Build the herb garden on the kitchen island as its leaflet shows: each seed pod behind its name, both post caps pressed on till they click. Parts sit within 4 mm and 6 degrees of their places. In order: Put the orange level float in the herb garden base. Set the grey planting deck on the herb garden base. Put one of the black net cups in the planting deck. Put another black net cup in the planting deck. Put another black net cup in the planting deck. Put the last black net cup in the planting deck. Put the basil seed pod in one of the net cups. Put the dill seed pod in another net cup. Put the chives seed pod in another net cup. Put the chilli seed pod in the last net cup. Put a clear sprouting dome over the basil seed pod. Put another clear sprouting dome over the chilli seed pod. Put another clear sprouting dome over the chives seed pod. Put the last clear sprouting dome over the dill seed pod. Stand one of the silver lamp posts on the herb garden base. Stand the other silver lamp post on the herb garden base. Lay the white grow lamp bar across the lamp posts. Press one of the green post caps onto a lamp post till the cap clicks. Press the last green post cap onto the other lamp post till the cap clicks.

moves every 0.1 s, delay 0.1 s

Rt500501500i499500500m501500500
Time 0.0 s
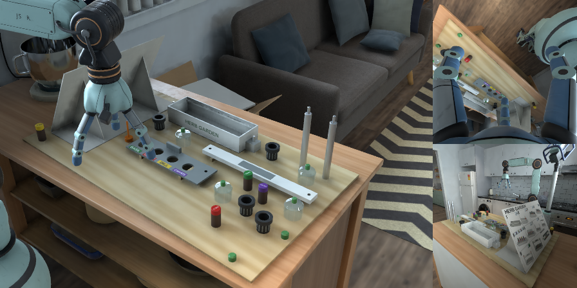C533 R449641457499600500407499536142t500418647i571541647m429541647e364577477

R499500508t500512500i490494500m510494500
R497499521
R494499536t500511499i491495499m509495499
R492499548t500507499i491495499m509495499
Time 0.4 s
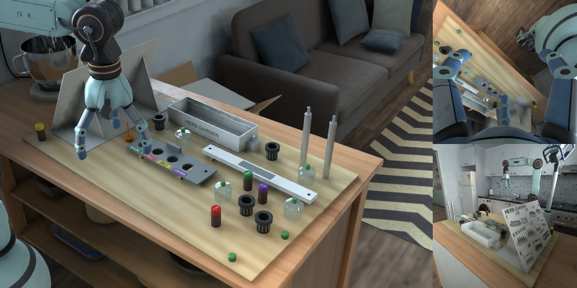C533 R448640466499600500407499536124t500430647i561535647m439535647e361577477

R491499553501501500500t500506500i490495500m510495500
R491499555501502500500t500505500i490494500m510494500
R491500555501508500500t500506500i489494500m511494500
R490501555501515500500t500507500i490494500m510494500
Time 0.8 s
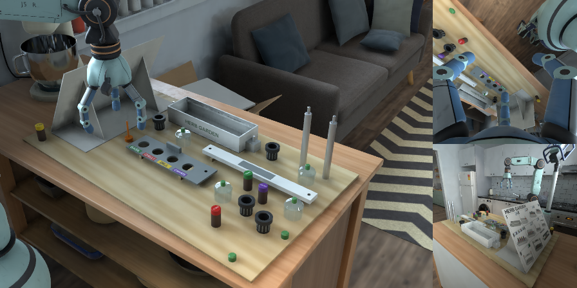C533 R444640489499600499409500541102t500437647i549529647m451529647e358577475

R486501554502519500500t500508500i490494500m510494500
R480502552502519500500t500508500i490494500m510494500
R473502548502517501500t500508500i490494500m510494500
R467502543501515501500t500509500i490494500m510494500
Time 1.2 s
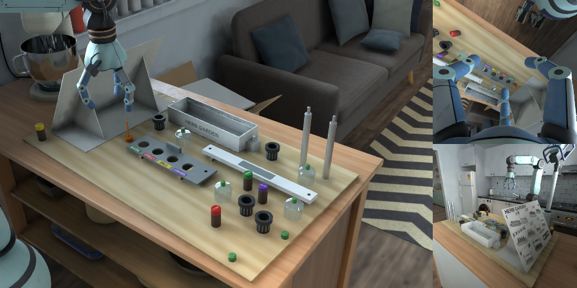C533 R435641511500600499423500564078t500447646i538522647m462522647e357577472

R460503539501518501500t500509500i490494500m510494500
R455503534502524501500t500512500i490494500m510494500
R452502530502528501500t500512500i489494500m511494500
R451502526501528501500t500512500i489494500m511494500
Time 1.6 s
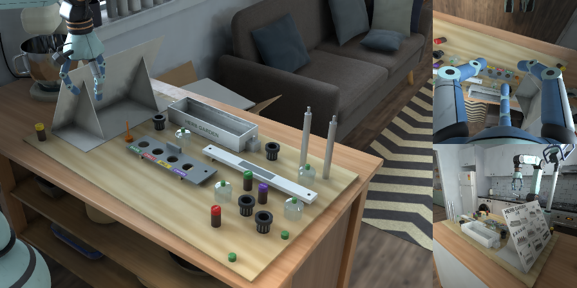C533 R416642527500600500448500586051t500460647i526515647m474515647e355576465

R450502523501526501500t500512500i489494500m511494500
R448502521501524501500t500512500i495497500m505497500
R447502520501522502500t500512500i496497500m504497500
R447502519501520502500t500509500i499499500m501499500
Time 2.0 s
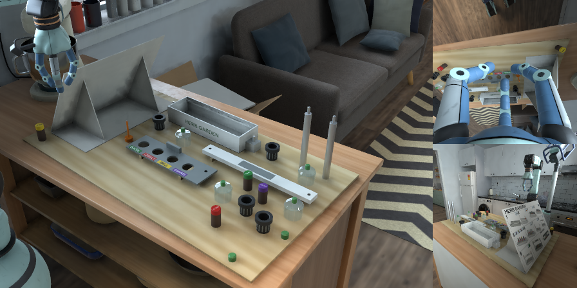C533 R394643536501600500482500598028t500475647i517510647m483510647e357577457

R448502519501520502500t500506497i489493495m511493495
R448502518500520502500t500504500i499500500m501499500
R447502518500520502500t500508497i490494495m510494495
R447502519501520502500t500515494i484491490m516491490
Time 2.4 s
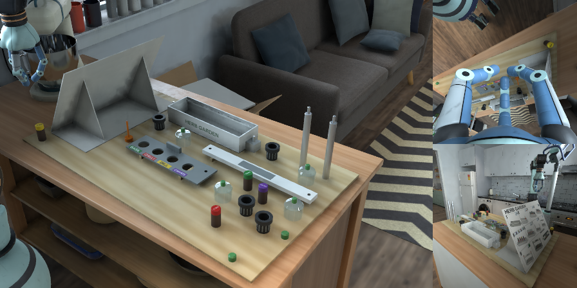C533 R371644544501600499512500599015t500482645i512507645m488507645e364577457

R447502519501520501500t500501499i499499499m501500499
R448502519500520501500t500495503i508505504m491505504
R448502519500520502500
R447502519500520502500
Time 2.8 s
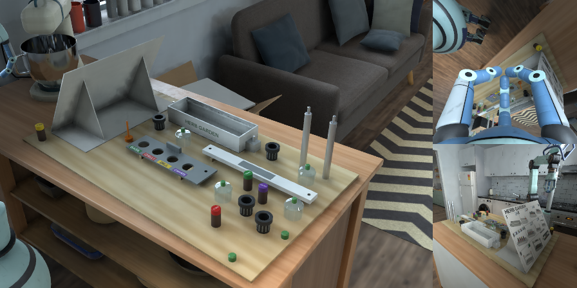C533 R346645553501600500544500590017t500483646i514508646m486508646e368576467

R447502519500520502500
R446502519500520502500m499501501
R447502519500520501500
R447502519500520501500
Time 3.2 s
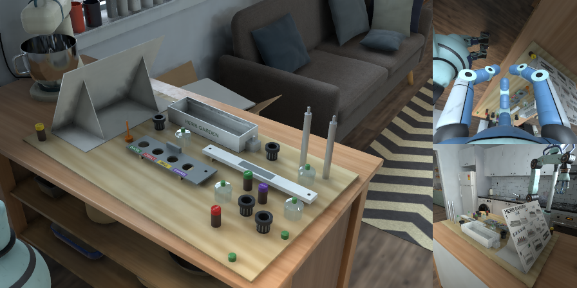C533 R325645560501600500566500576020t500482646i515508646m484509647e363578482

R454502517500518501500
R464502514501514501500
R477501509501509501500
R491501503
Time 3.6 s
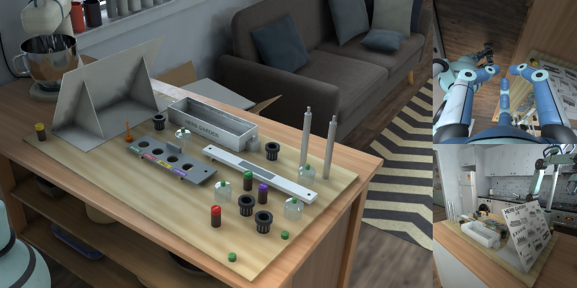C533 R309646566501600500580499560020t500482646i515509646m484509647e356580492

R499500500500501501500
hold
hold
hold
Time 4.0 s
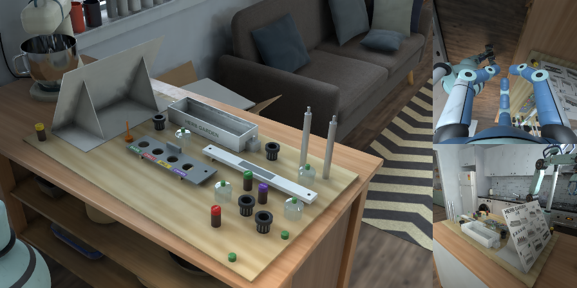C533 R309646566500600500580500559020t500482646i515509646m484509647e356580492

B504498495
B515493483
B529485468
B540478454
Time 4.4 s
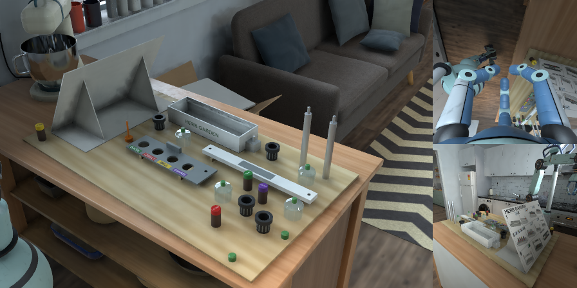C533 R318646572501600500583499555020t500482646i515509646m484509647e362580497

B547474446
B549474444
B545476448
B537480457
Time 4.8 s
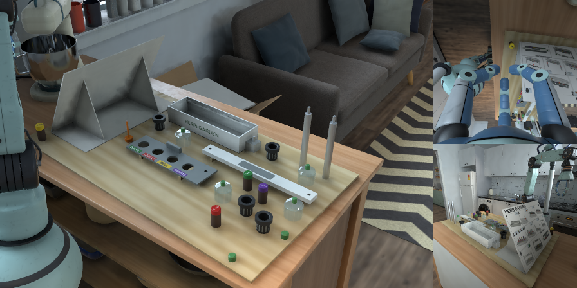C533 R355646594500600500591500541020t500482646i515509646m484509647e384580511

B526486469
B512493486
hold
hold
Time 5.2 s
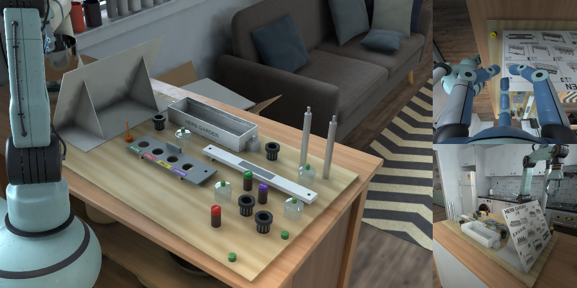C533 R368646599500600500593500536020t500482646i515509646m484509647e393580515

hold
hold
hold
hold
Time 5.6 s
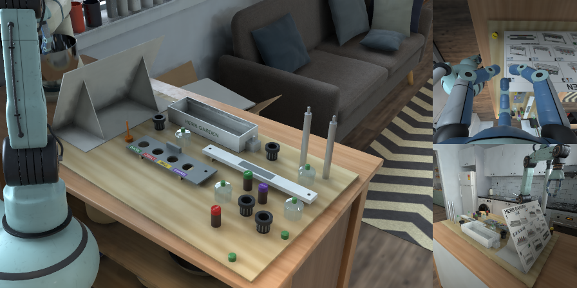C533 R367646599500600500593500536020t500482646i515509646m484509647e392580515

hold
R501500501
R502500503
hold
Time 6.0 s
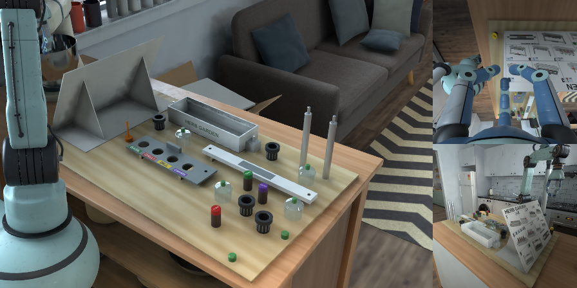C533 R368646599500600500593500536020t500482646i515509646m484509647e392581515

hold
hold
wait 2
R505504489500499500500
R510510476500498500500
